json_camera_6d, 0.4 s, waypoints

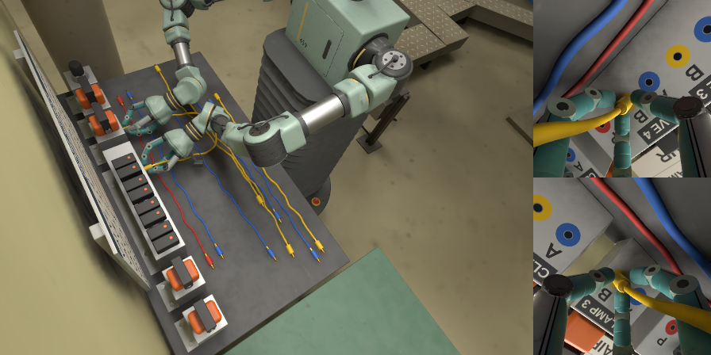R -437 -157 1053, -85 52 4, 51 86 -6, 20, tips 0 -18 146, 16 9 146, -16 9 146. L -352 -34 1003, -78 63 -1, 52 64 -57, 20, tips 0 19 145, 15 -8 146, -16 -9 146. Base. Camera 962, 15 -47 -87
{"right": {"position": [-0.437, -0.157, 1.053], "rotation": [0.066, 0.030, 0.997, 0.514, 0.855, -0.060], "gripper": 0.020, "thumb": [0.000, -0.018, 0.146], "index": [0.016, 0.009, 0.146], "middle": [-0.016, 0.009, 0.146]}, "left": {"position": [-0.352, -0.034, 1.003], "rotation": [0.352, 0.448, 0.822, 0.520, 0.636, -0.570], "gripper": 0.020, "thumb": [0.000, 0.019, 0.145], "index": [0.015, -0.008, 0.146], "middle": [-0.016, -0.009, 0.146]}, "base": [0.000, 0.000, 0.000]}

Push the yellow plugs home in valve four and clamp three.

{"right": {"position": [-0.413, -0.178, 1.041], "rotation": [0.490, -0.106, 0.866, 0.534, 0.821, -0.202], "gripper": 0.026, "thumb": [0.000, -0.021, 0.147], "index": [0.018, 0.011, 0.146], "middle": [-0.018, 0.011, 0.146]}, "left": {"position": [-0.331, -0.057, 0.991], "rotation": [0.595, 0.054, 0.802, 0.530, 0.723, -0.443], "gripper": 0.026, "thumb": [0.000, 0.021, 0.146], "index": [0.018, -0.011, 0.147], "middle": [-0.018, -0.010, 0.146]}, "base": [0.000, 0.000, 0.000]}
